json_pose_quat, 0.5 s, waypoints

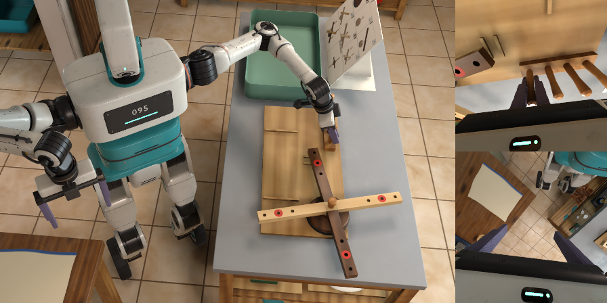R 364 -248 1164, 0 0 -100, 0 100 0, 128. L 303 640 911, 20 33 -92, -85 52 0, 17. Base. Camera 1088 -214 2225, -54 29 -79, 46 89 1
{"right": {"position": [0.364, -0.248, 1.164], "rotation": [0.000, 0.001, 1.000, 0.000], "gripper": 0.128}, "left": {"position": [0.303, 0.640, 0.911], "rotation": [0.173, -0.480, 0.855, 0.097], "gripper": 0.017}, "base": [0.000, 0.000, 0.000]}

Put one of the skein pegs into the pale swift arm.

{"left": {"position": [0.367, 0.637, 0.962], "rotation": [0.176, -0.456, 0.868, 0.091], "gripper": 0.000}}
